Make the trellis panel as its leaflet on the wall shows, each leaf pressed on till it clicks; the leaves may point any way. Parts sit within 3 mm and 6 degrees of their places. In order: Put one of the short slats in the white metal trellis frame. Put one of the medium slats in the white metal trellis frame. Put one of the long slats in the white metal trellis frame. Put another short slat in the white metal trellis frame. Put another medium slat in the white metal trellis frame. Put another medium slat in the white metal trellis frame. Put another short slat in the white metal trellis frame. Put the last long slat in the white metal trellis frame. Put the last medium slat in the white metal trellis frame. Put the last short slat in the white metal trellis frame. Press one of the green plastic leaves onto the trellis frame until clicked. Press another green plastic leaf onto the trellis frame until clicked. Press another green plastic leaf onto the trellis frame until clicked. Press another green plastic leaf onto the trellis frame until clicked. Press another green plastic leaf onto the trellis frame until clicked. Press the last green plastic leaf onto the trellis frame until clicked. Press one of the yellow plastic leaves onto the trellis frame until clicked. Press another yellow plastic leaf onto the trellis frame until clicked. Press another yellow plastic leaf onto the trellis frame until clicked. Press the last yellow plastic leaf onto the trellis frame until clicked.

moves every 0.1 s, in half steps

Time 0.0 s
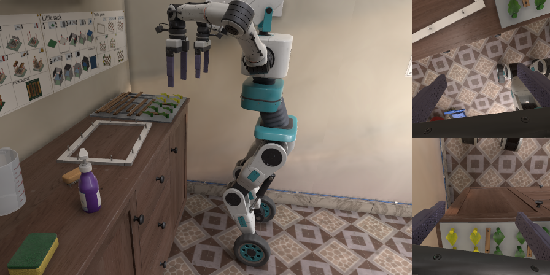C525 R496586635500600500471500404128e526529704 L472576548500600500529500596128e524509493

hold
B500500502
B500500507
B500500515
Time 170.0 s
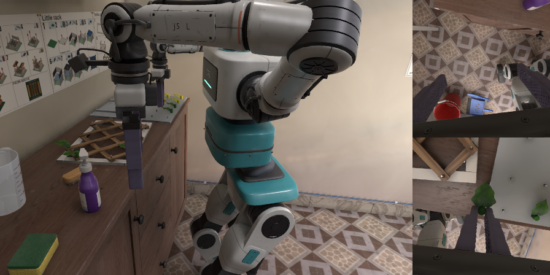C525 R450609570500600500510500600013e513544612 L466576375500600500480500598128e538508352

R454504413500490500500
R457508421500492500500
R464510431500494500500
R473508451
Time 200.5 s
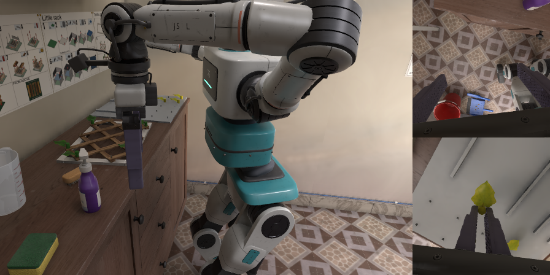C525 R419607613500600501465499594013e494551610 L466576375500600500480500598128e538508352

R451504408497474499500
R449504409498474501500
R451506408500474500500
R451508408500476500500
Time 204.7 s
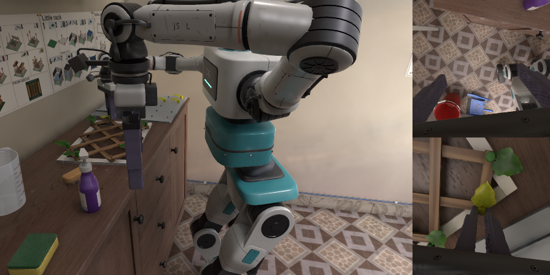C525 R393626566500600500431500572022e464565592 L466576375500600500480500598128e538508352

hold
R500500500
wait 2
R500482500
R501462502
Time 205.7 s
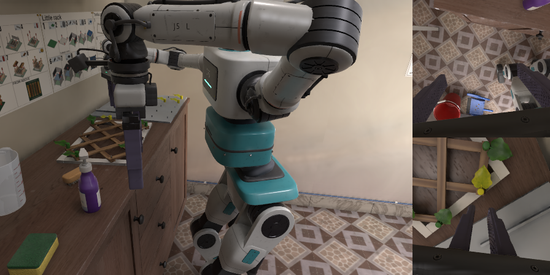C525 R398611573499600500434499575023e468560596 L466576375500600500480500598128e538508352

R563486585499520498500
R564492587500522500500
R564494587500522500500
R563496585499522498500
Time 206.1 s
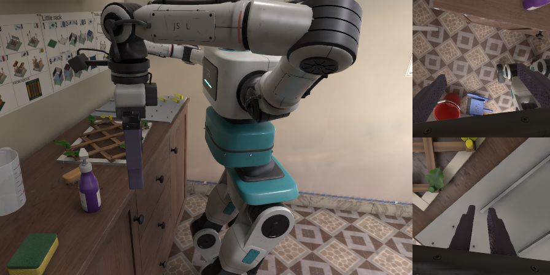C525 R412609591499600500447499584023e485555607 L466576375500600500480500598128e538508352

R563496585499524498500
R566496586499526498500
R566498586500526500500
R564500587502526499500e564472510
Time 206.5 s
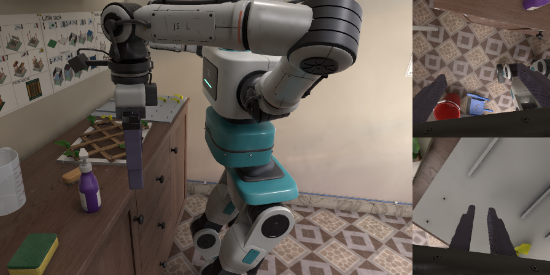C525 R427608610499600500463500593023e502547611 L466576375500600500480500598128e538508352

R563500585502526499500e560478506
R563500585500526500500e556480503
R564502587500526500500
R564506587500526500500
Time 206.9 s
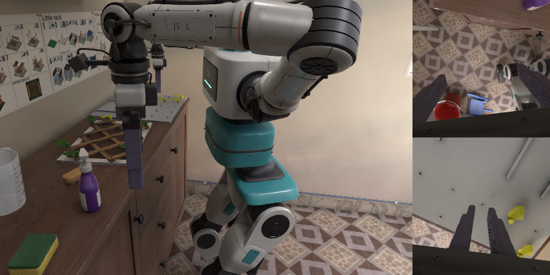C525 R441608629499600500483500598023e514542612 L466575375500600500480500598128e538508352

R563510585499526498500
R563514585502524499500
R563518585502522499500
R563518585500520500500
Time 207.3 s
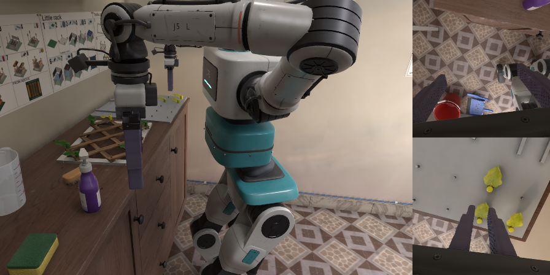C525 R455611647500600500501500600023e521539611 L466576375500600500480500598128e538508352

R560520583500518500500
R555518576502516499500
R544514557502512499500e497514503
R529510539502506499500e498512501
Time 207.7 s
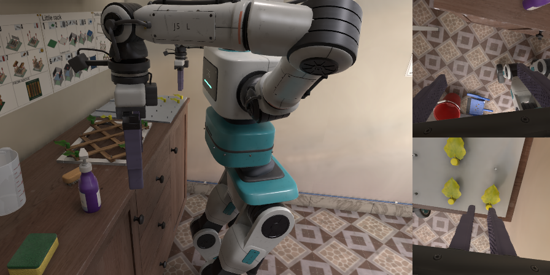C525 R466615662500600499512501599023e521541611 L466576375500600500480500598128e538508352

R514506520
R505504506
hold
hold
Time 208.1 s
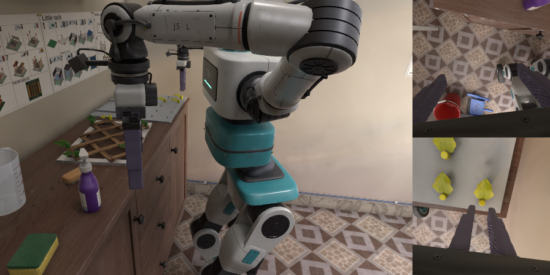C525 R469616665500600500513500599023e521541611 L466576375500600500480500598128e538509352

R500500500500502500500
hold
hold
R498512501
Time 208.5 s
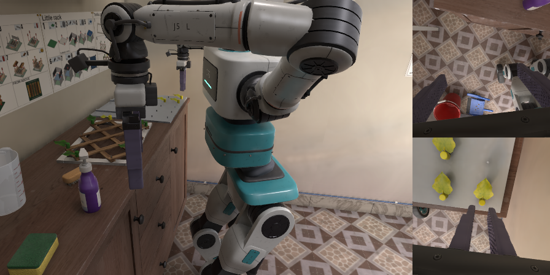C525 R469616665500600500514500599023e521541611 L466576375500600500480500598128e538509352

R499524503
R501534502
R500536500
R499534498
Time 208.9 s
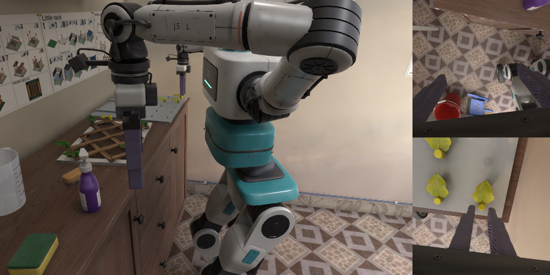C525 R469623666500600500514500599023e519543612 L466576375500600500480500598128e538509352

R500530500
R500522500
R500516500
R500510500
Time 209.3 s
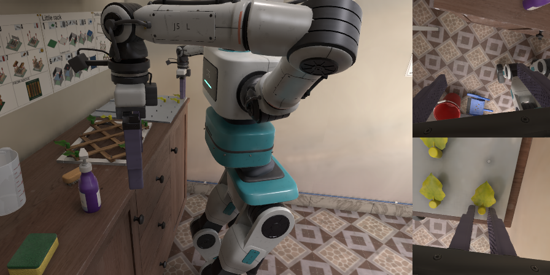C525 R469628666500600500514500599023e518544612 L466576375500600500480500598128e538509352

hold
hold
R500498500500500500477
hold
hold
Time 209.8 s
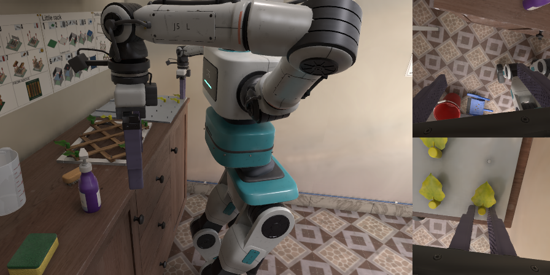C525 R469628666500600500514500599020e518544612 L466576375500600500480500598128e538509352

hold
hold
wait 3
R500482500
R499460498
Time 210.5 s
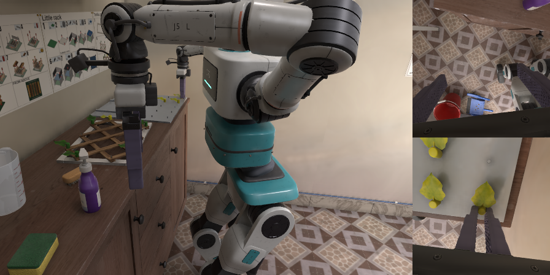C525 R469627666500600500514500599013e519543612 L466576375500600500480500598128e538509352

R500434491
R495418476e526478495
R490428445500498500500e539478493
R482452414e544478491
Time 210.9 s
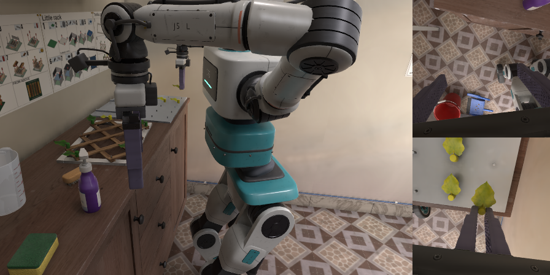C525 R468612660500600501514499599013e525539611 L466576375500600500480500598128e538508352

R479474397e540480491
R479488391497498499500e531482490
R478496389e521486493
R478498389497498499500e515494495
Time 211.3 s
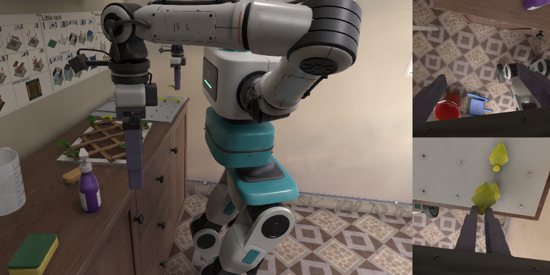C525 R463608637500600501512499599013e532534608 L467576375500600500480500598128e538508352

R478496389498498501500e510498498
R478498389496496502500
R475498388
R477500387497498499500
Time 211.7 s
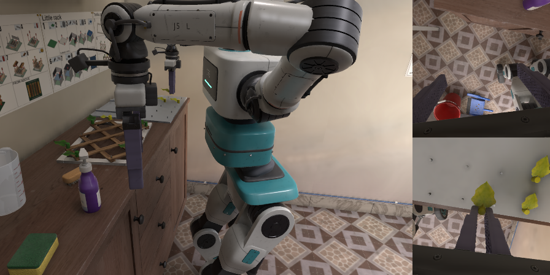C525 R458607613499600501510499599013e533533608 L467576375500600500480500598128e538508352

R478500389497496499500
R479500391e465514510
R478500389497498499500e453522513
R476500390498496501500
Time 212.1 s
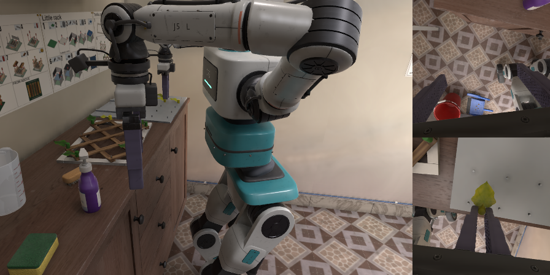C525 R453607590500600501508499600013e525536610 L467576375500600500480500598128e538508352

R477502392
R479504391497498499500
R479506391499498498500
R477506392500496500500
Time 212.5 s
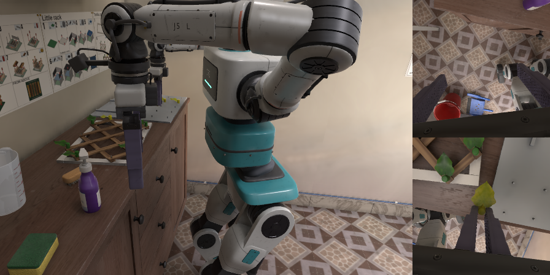C525 R447607566500600501506499600013e507544612 L467576375500600500480500598128e538508352

R477508392
R479510393498498501500
R479510393498498501500
R477510392e388556439
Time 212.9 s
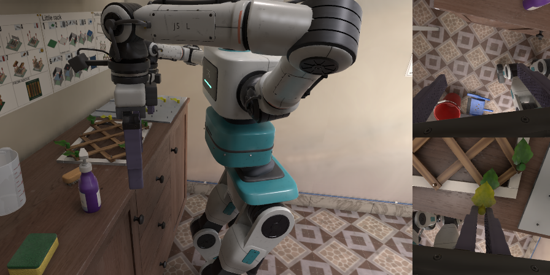C525 R442609542500600500504500600013e481558605 L466576375500600500480500598128e538508352

R478510395500498500500e395542429
R482508403e411520431
R485508423498498501500e438500447
R489506448e462488465
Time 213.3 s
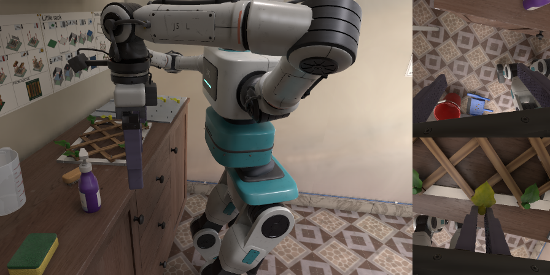C525 R438611522500600501503499600013e462563590 L466576375500600500480500598128e538508352

R494504472
hold
R499500498
hold
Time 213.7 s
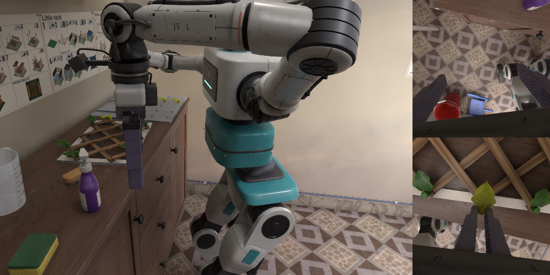C525 R437612518500600500503500600013e459563588 L466576375500600500480500598128e538509352

hold
R500510500
R500524500
R501534502
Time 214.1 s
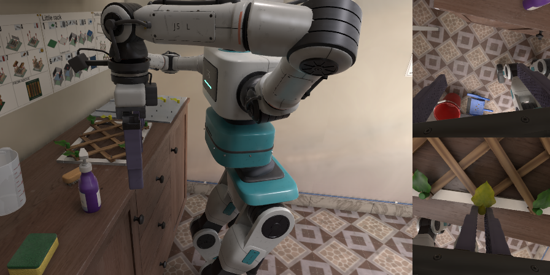C525 R437614518500600500503500600013e459564588 L466576375500600500480500598128e538509352

R503538501
R502536499
R499530498
R500526500
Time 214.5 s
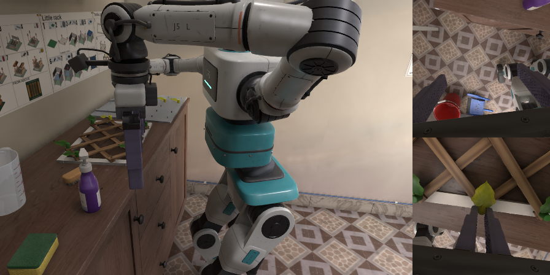C525 R437622518500600500503500600013e461566589 L466576375500600500480500598128e538509352

R500522500
R500520500
R500518500
R500522500
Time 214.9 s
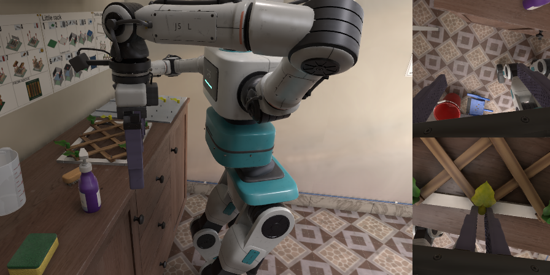C525 R437625518499600500503500600013e461567589 L467576375500600500480500598128e538509352

R500526500
R502524499
R502518499
R502500499
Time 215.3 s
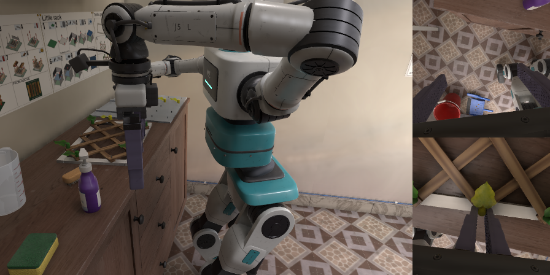C525 R437626519499600500503500600013e462568589 L467576375500600500480500598128e538509352

R502484499
R502482499
hold
R502484499
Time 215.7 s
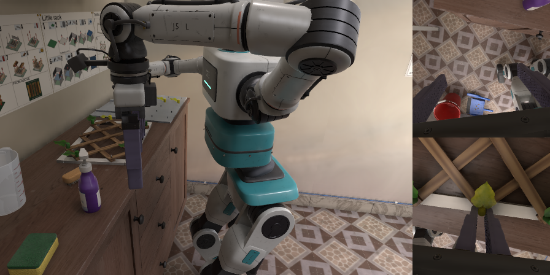C525 R437625519500600500503500600013e461568589 L466576375500600500480500598128e538509352

hold
hold
R501492497
R501498497500500500510
R501496497
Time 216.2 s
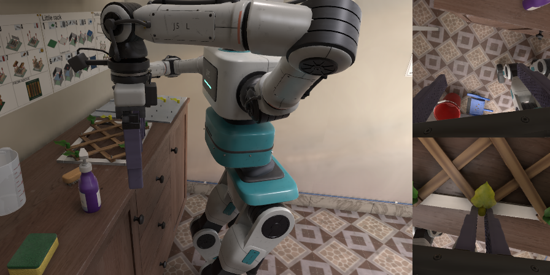C525 R437626519500600500503500600013e461568589 L466575375500600500480500598128e538509352

hold
hold
hold
hold
R501482502
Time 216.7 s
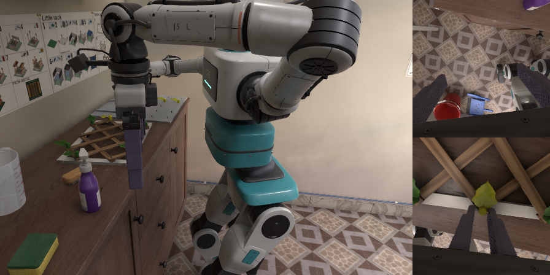C525 R437625518500600500503500600023e461568589 L466576375500600500480500598128e538509352

R500462504
R503440521
R509430544
R516446574500502500500
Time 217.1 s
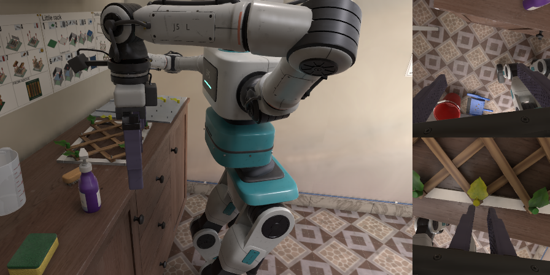C525 R438615521500600500503500600023e463563592 L466576375500600500480500598128e538509352

R522472596
R524488606
R524492610502502499500
R524494610502504499500
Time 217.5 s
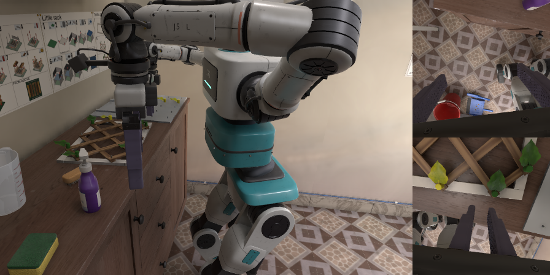C525 R444609545499600500504500600023e485555607 L466576375500600500480500598128e538509352

R523496608
R523496608500502500500
R523496608500504500500
R524498610502504499500e596468502
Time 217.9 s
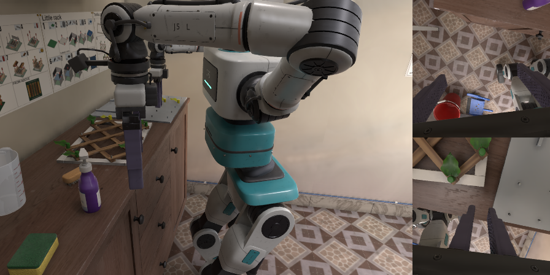C525 R449608569499600499507501600023e511544612 L466576375500600500480500598128e538509352

R524498610502504499500
R521500609
R523502608502502499500
R523504608502504499500e549490491
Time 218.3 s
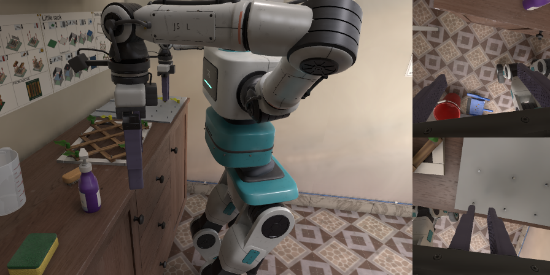C525 R454608592500600499509501600023e527539610 L466576375500600500480500598128e538509352

R524506610
R524510610502502499500
R523514608502502499500
R522516606503504501500e510504498
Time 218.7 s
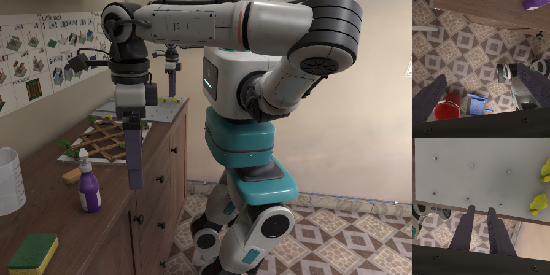C525 R460610616500600499511501599023e534537608 L466576375500600500480500598128e538508352

R522518606e504508500
R522520605e495506503
R520520596502502499500e485506505
R515516575e485506505
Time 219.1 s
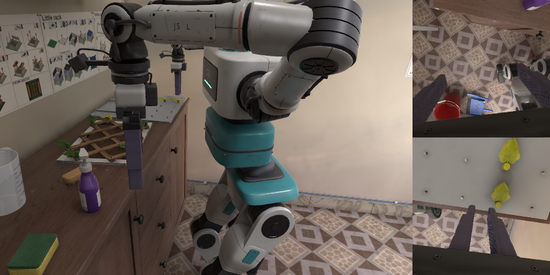C525 R465615639500600499513501599023e533539609 L467576375500600500480500598128e538509352

R510510550e488504503
R503506525e496506502
R500502509e498504501
hold
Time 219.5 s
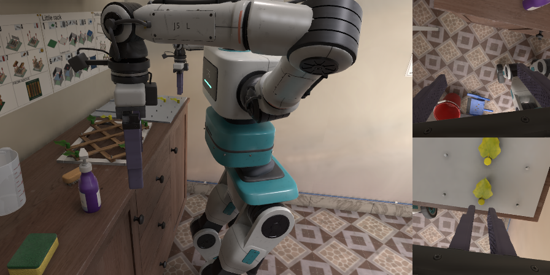C525 R466616646500600500513500599023e532540610 L466576375500600500480500598128e538508352

R500500500
hold
hold
R499512498
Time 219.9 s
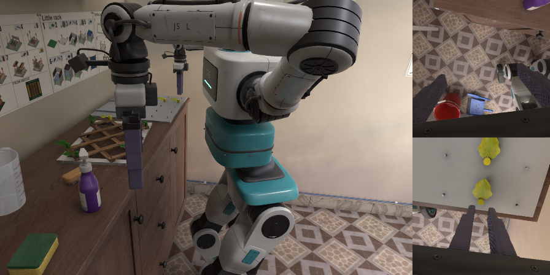C525 R466616646500600500513500599023e532540609 L466576375500600500480500598128e538509352

R498526496
R498534496
R499538498
R500534500
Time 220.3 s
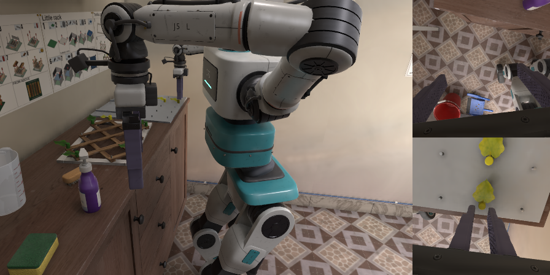C525 R466624645500600500513500599023e531541610 L466576375500600500480500598128e538509352

R500530500
R500524500
R500518500
hold
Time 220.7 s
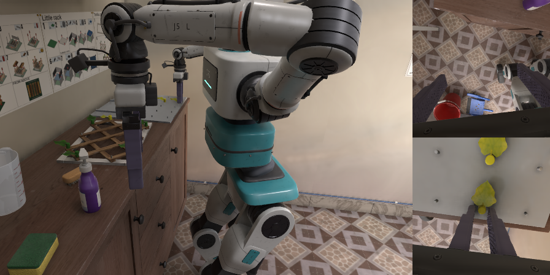C525 R466628645500600500513500599023e530541610 L466576375500600500480500598128e538509352

R500502500
R500500500500502500477
hold
R500500500500500500500
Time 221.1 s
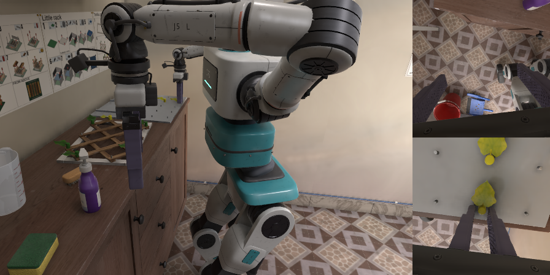C525 R466629645500600500514500599015e530541610 L466576375500600500480500598128e538509352

hold
hold
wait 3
R500482500
R499458498
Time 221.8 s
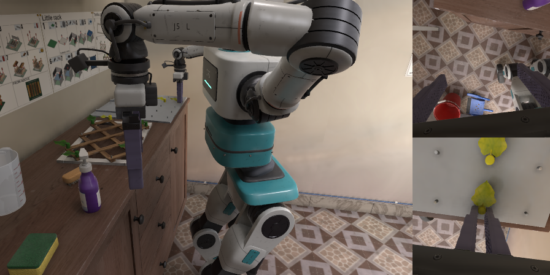C525 R466628645500600500514500599013e530541610 L466576375500600500480500598128e538509352

R495430494e510494498
R486414484
R466428460
R446452435
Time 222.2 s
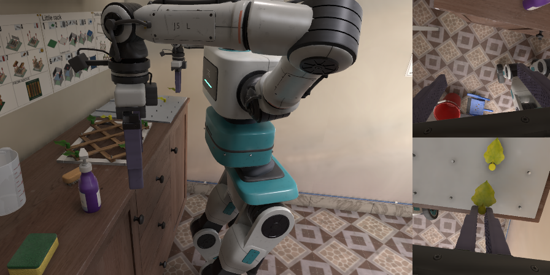C525 R464613643500600501514500599013e531539610 L467576375500600500480500598128e538508352

R430474420499498498500
R427488417
R428496414498498501500e447522509
R428496414
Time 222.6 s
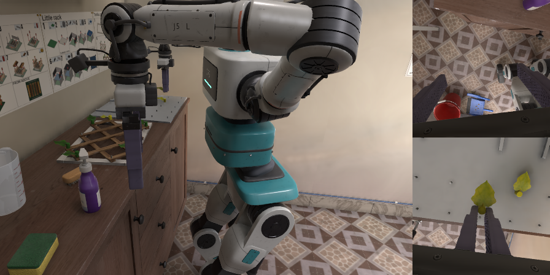C525 R447608623501600500513500599013e521541611 L466576375500600500480500598128e538508352

R427494417500498500500
R428498416500496500500
R426500415
R426502415
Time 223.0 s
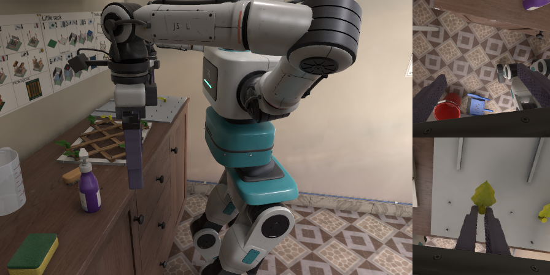C525 R431607605500600501511499599013e505546612 L466576375500600500480500598128e538508352

R428504416500498500500
R428508416
R427510417498498501500
R427512417
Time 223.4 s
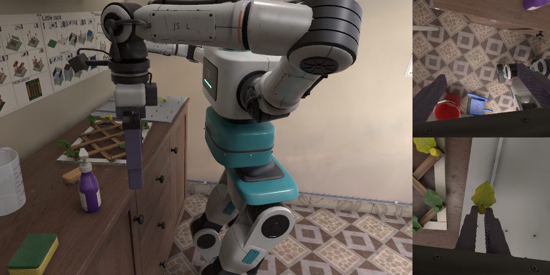C525 R415608587501600500510500600013e486554607 L466576375500600500480500598128e538508352

R430514420501498502500
R437514425
R451510441501498502500
R466508460
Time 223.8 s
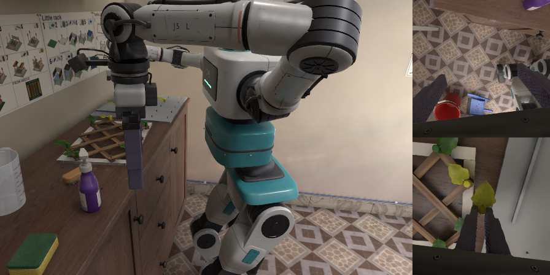C525 R402611573501600500509500600013e470560598 L466576375500600500480500598128e538508352

R483504482
hold
hold
R500500500
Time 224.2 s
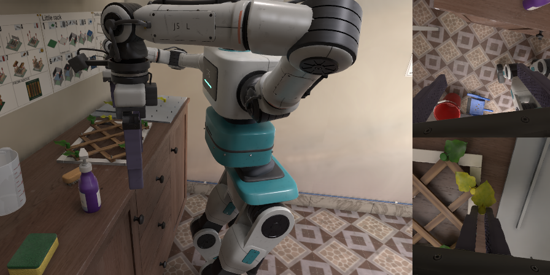C525 R399611569500600500508500600013e467560596 L466576375500600500480500598128e538508352

B500500501
B500500510
B500500526
R501500497 L501500497 B500500543
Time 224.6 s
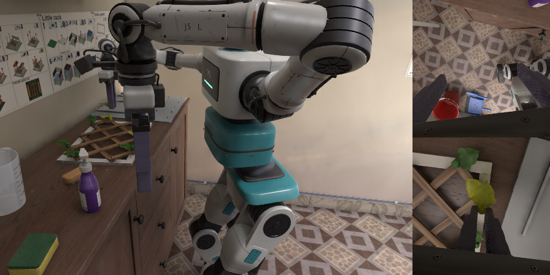C525 R395612562500600500503500600013e463560593 L472576372500600500475500597128e542508352

R500500496 B500500555
R498500496 L502500499 B500500562
B500500564
B500500560
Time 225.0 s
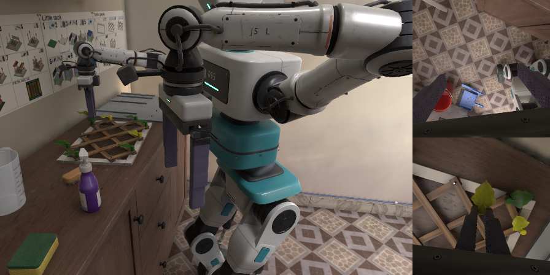C525 R381612533500600500484500599013e443560577 L493576361500600500457500590128e565509355

B500500550
B500500535
R501500502 B500500517
R500500504 L498500501
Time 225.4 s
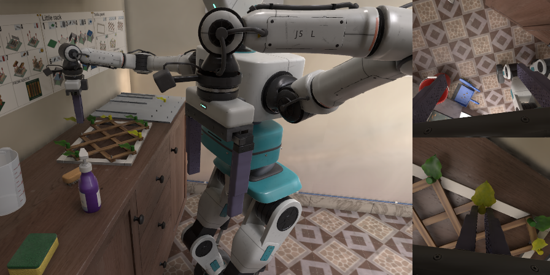C525 R377612519500600501476499597013e433560566 L504576357500600500449500586128e579509358

R500500504
L498500501
hold
hold
R501502502
